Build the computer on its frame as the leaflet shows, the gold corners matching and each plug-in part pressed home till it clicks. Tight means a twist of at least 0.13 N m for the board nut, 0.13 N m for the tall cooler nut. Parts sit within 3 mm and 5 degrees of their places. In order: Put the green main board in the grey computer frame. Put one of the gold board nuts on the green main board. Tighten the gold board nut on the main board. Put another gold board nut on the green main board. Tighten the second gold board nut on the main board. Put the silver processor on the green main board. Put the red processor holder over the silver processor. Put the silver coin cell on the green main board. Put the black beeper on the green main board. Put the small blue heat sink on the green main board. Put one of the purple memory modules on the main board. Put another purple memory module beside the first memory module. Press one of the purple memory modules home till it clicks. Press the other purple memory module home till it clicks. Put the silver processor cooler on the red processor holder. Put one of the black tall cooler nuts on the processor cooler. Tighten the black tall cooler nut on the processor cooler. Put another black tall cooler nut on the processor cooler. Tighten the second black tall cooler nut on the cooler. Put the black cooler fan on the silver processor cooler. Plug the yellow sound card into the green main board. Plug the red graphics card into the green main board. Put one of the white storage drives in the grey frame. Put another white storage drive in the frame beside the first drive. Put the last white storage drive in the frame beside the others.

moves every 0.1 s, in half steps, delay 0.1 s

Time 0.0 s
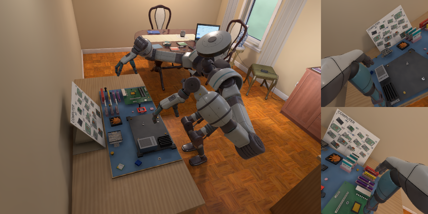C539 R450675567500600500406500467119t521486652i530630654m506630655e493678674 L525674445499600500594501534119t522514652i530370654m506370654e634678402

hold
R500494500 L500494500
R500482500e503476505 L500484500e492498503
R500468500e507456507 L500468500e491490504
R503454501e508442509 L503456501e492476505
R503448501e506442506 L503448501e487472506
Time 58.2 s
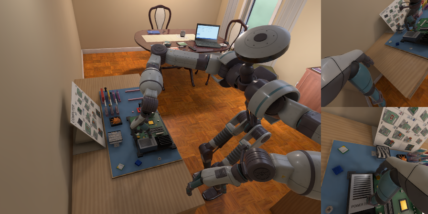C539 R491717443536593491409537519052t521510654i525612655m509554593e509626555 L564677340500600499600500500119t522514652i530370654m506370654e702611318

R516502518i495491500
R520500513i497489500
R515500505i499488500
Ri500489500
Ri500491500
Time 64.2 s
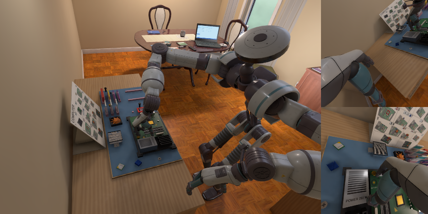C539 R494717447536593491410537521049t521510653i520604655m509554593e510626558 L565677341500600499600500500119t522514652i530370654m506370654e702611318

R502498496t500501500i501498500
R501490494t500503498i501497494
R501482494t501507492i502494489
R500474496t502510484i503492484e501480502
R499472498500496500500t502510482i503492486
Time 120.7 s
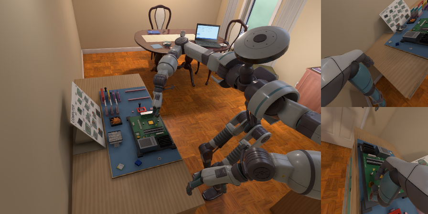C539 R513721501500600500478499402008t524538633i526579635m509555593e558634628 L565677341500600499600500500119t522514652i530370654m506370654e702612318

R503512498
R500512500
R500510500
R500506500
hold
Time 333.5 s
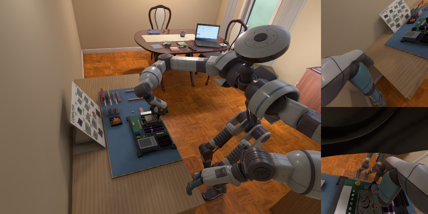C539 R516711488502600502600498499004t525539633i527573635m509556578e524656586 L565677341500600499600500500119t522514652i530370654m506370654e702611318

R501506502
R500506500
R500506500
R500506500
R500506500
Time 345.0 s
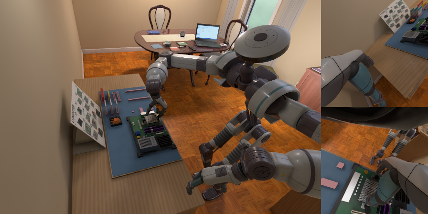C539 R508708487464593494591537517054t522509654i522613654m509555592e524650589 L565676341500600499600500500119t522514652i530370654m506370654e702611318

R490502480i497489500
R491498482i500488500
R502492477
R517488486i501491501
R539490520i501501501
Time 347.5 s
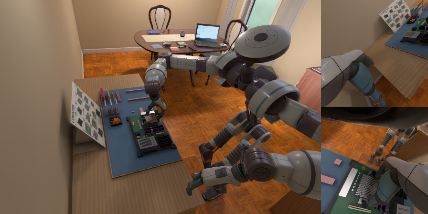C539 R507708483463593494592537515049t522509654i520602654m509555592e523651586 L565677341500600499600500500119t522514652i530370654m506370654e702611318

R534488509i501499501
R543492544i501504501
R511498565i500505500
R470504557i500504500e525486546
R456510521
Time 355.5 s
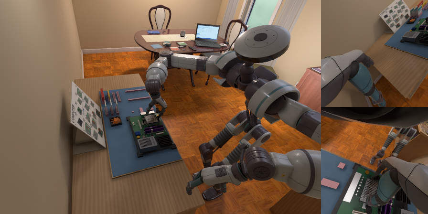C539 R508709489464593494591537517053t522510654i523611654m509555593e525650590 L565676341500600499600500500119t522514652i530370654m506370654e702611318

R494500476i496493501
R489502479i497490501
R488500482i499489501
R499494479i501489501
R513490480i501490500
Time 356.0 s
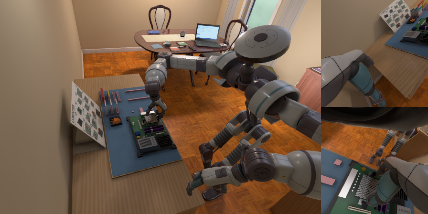C539 R507708483464593494592537516049t522509653i520604655m509555593e523651586 L565677341500600499600500500119t522514652i530370654m506370654e702611318

R534490509i501500500
R543492544i501504500
R511498565i501505500
R470504557e525488543
R456510521e505492511
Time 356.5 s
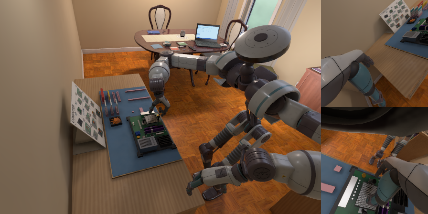C539 R510707492463593494591538515050t522509654i522605655m509555593e528650595 L565676341500600499600500500119t522514652i530370654m506370654e702611318

R470512483
R490510470i500501500
R505502478
R507500481
R505500478
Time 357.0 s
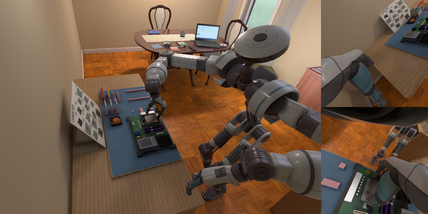C539 R508709490464593494591537517052t522510654i524610655m509555593e525650591 L565676341500600499600500499119t522514652i530370654m506370654e702611318

R501500476i496495499
R496502476i496492500
R490502480i497490500
R487500484i499489500
R489500490i501490500
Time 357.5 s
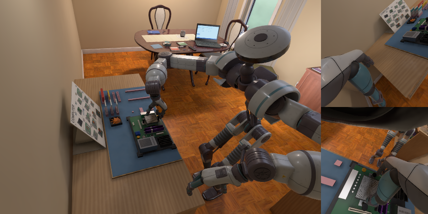C539 R507709484464593494592537516052t522509653i519610654m509555593e523651587 L565677340500600499600500500119t522514652i530370654m506370654e702611318

Ri501490500
hold
hold
R499492503i501496497
R499484503t500503499i502495491
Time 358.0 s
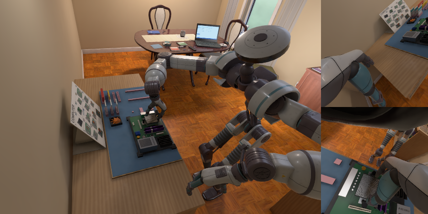C539 R507708483463593494592537515048t522509653i521602653m509555593e523651586 L565677341500600499600500500119t522514652i530370654m506370654e702611318

R498476504t500506494i503494486
R499472503t501510486i503494485
R503474501501500497500t502511481i502492490
R508482502501500490500t502509486i502491496
R515496505504500481500t501508493i501490499
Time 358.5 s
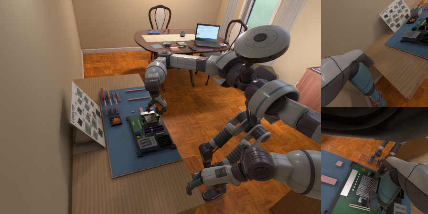C539 R507702484466594494593535515028t524523635i525589636m509555593e523649587 L565677341500600499600500500119t522514652i530370654m506370654e702611318

R520508509504500473500t500509498i501495500e497504492
R523520509504500469500t500508499i501495500e498510489
R521526510505500468500i500496500
R521532510505500471500t500506500i500496500
R517532508504500476500t500499499i500496498
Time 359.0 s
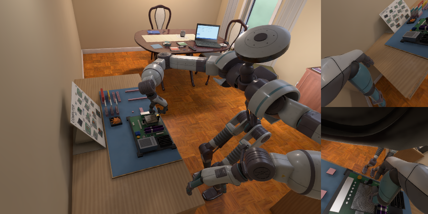C539 R514707487491600498598509517013t524534633i526580636m509555592e522653585 L565677341500600499600500500119t522514652i530370654m506370654e702611318

R513528506504500483500t501509496i502487494m500500497
R509522503502500489500t500499500i500500501m500500501
Rt500502501i499503502m500500501
R502504499
hold
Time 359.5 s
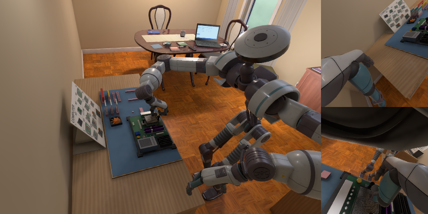C539 R516712488500600500599500516009t524537633i526578635m509555593e523656584 L565677341500600499600500500119t522514652i530370654m506370654e702611318

R500500500i500501500
hold
R500504500
R500508500
R501512502
R501512502
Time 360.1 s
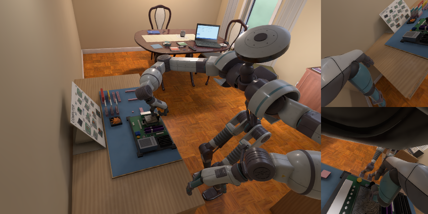C539 R516713488500600500599500516009t524537633i526579635m509555593e523656584 L565677341500600499600500500119t522514652i530370654m506370654e702611318

R500510500
R500506500
R500504500
hold
hold
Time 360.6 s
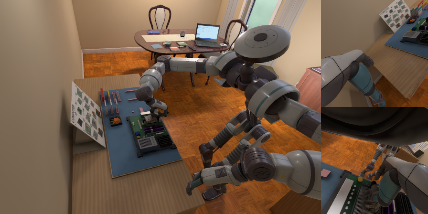C539 R516715488500600500599500516009t524537633i526579635m509555593e523657584 L565677341500600499600500500119t522514652i530370654m506370654e702611318

hold
Rt500503500i500497500
Rt500505500i501495500
hold
Rt500499500i501495500
Ri500495500
R500500500500502500500t500503498i500496498
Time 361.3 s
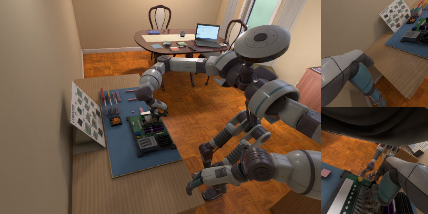C539 R516715488500600500599500516004t524540633i527573636m509555593e523657584 L565677341500600499600500500119t522514652i530370654m506370654e702611318

R499502498500516500500t500503499i500498498m500500498
R497502499500534500500t501505499i501496498m500500497e511496521
R497502499500542500500t501505498m500500497
R498502501500544500500t501506498i501495498m500500497
R498504501499542498500i501494498
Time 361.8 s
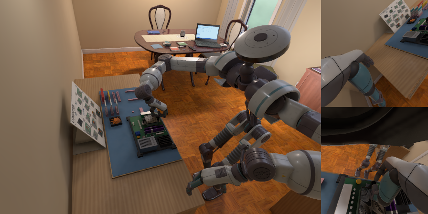C539 R516715487499600500599501490003t524540633i527573635m509555589e526657589 L565677341500600499600500500119t522514652i530370654m506370654e702611318

R498504501499542498500t502507497
R498504501498544501500e523490540
R498504501498544501500t502508497i501493497m500500499
R498506501500544500500
R498506501499544498500t502510496i501492496m500500499
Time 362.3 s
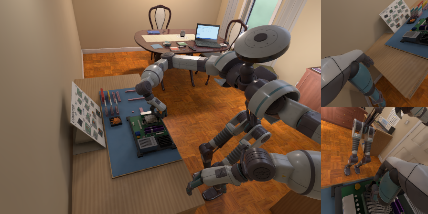C539 R515715487500600501588501453003t523540633i527572635m509555588e531655598 L565677341500600499600500500119t522514652i530370654m506370654e702611318

R498506501497544499500
R499506503498542501500
R499506503500542500500t502511495i502491496m500500499
R501506502500540500500
R501506502498526501500t503513494i502490495m500500498
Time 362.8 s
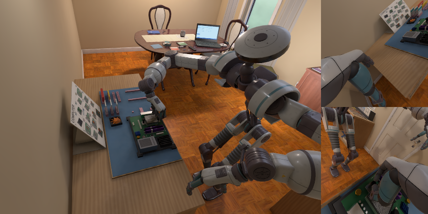C539 R515715487500600501565500424003t523540633i527572635m509555587e538654607 L565677341500600499600500500119t522514652i530370654m506370654e702611318

hold
R501506502499502498500
Rt504514494i502489495m500500499
hold
R503504501t502512495i501491495
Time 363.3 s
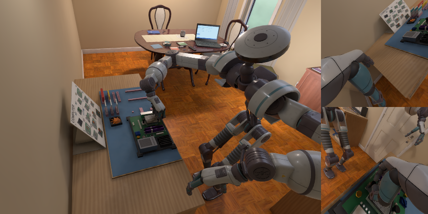C539 R515715487500600500561500421003t523540633i528572635m509555585e539654608 L565677341500600499600500500119t522514652i530370654m506370654e702611318

Rt500504499i500497499e499492503
R502502503500502500500t500499500i500501500m500500501
hold
R501502502500496500500t500498500i500501500
R503500501500468500500t500498500i500502500
R502500499500442500500t500496500i499504500
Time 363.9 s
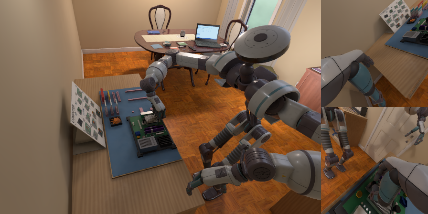C539 R515715488500600500563500422005t523538633i527573635m509555585e538653607 L565676341500600499600500500119t522514652i530370654m506370654e702611318

R501500497500428500500t500498500i499504500
R502500496502424499500t501500500i499504500m500500504e452510433
R503500498502422499500m500500505
R504498500503422501500m500500506
R504500502503424501500e462504437
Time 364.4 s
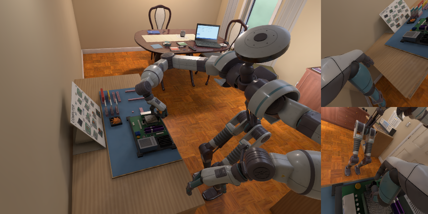C539 R516715488500600499597499476009t524537633i526579635m509555590e528657592 L565677341500600499600500500119t522514652i530370654m506370654e702611318

R503500501503428501500
R500500500502454499500
R502500499502480499500
Rm500500501
hold
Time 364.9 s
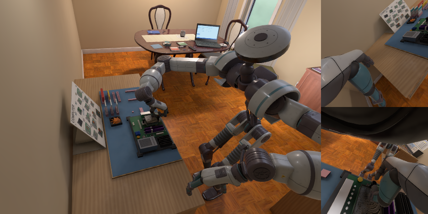C539 R517715488501600500599500517009t524537633i526579635m509555592e523657584 L565677341500600499600500500119t522514652i530370654m506370654e702611318

Rt500502500i500498500
Rt500505500i500495500
hold
Rt500499500i500495500
Ri501495500
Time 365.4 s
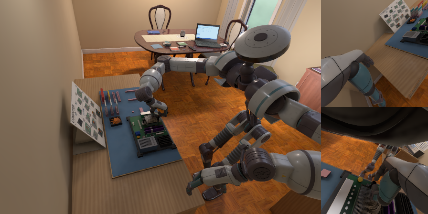C539 R516715488500600500599500517004t524540634i527575636m509555593e523657584 L565677341500600499600500500119t522514652i530370654m506370654e702611318

Ri501495500
R500500500499504503500t501504498i501497498m500500499
R497500499499518503500m500500498
R497502499500532500500t501506498i501496498m500500497
R497502499499540498500e515496531
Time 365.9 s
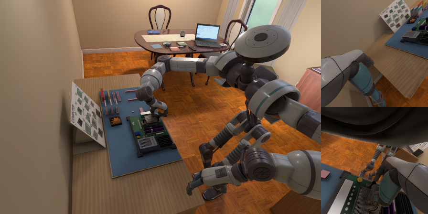C539 R517715488499600500600501509004t524539633i527572635m509555592e524657586 L565677341500600499600500500119t522514652i530370654m506370654e702611318

R497502499500544500500t501506498i500494498m500500498
R498502501500544500500m500500498
R498504501500544500500t502507498i501493497
R498504501497544499500
R498504501497542499500t502509497m500500499
